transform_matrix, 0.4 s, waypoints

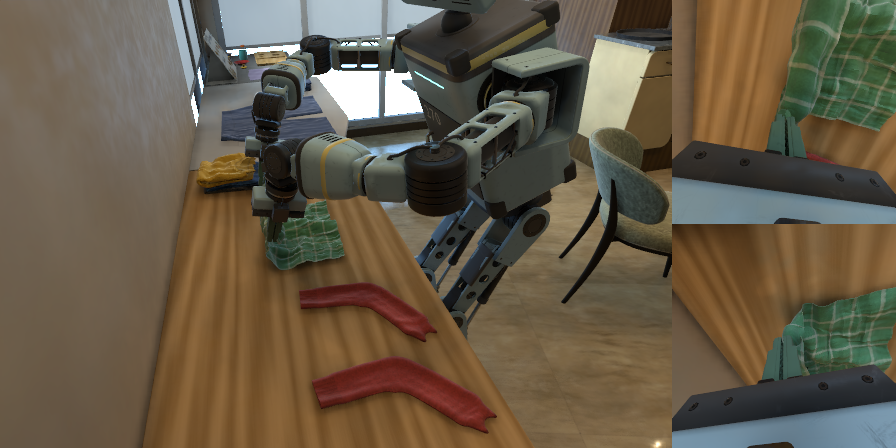R 590 -106 908, 22 16 -96, -97 3 -22, 2. L 594 175 909, 23 -17 -96, -97 -1 -24, 2. Base. Camera 618 974 1445, -18 -82 -55, -97 24 -4
right matrix: 0.004 -0.974 0.225 0.590 -0.987 0.032 0.156 -0.106 -0.159 -0.222 -0.962 0.908; gripper: 0.002
left matrix: -0.028 -0.972 0.235 0.594 -0.986 -0.012 -0.166 0.175 0.164 -0.236 -0.958 0.909; gripper: 0.002
base: 0.000 0.000 0.000

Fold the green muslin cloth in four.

right matrix: 0.003 -0.976 0.217 0.538 -0.988 0.031 0.154 -0.108 -0.157 -0.215 -0.964 0.905
left matrix: -0.027 -0.973 0.228 0.542 -0.986 -0.011 -0.165 0.171 0.163 -0.230 -0.959 0.905; gripper: 0.003
base: 0.000 0.001 0.000
